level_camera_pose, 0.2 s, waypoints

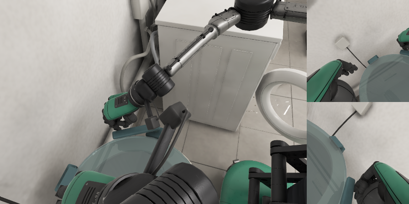R -145 564 320, -13 99 0, -99 -13 -6, 0, tips 21 44 80, 17 47 124, 6 44 74, -10 40 66, -22 39 60. L -98 374 74, 0 100 0, 95 0 -30, 96, tips 15 12 123, 21 -106 124, 4 -106 125, -12 -107 122, -28 -104 102. Camera 1475, -6 81 59, 100 7 0
R464641330487599500401487494000t500500500i500500500m500500500r500500500l500500500 L475593269500600500595500470096t500500500i500500500m500500500r500500500l500500500

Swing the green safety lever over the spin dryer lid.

R466641321487599497403487480000t501500500l500500501
